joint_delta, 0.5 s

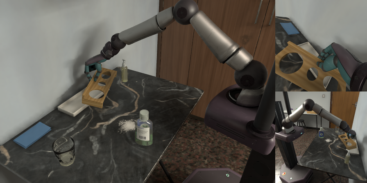R joints -10 56 10 63 39 28 -54, 716 278 885, 1 20 -98, 76 63 14, 5, tips 15 32 124, 22 53 125, 4 52 125, -10 43 56, -22 42 51. Torso joints 628. Base. Camera -175 869 1483, 58 -60 -54, -72 -69 0

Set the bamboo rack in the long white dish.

R359567326409516381773495t500527489i499487494m501489494r500500500l500500500 B500500500
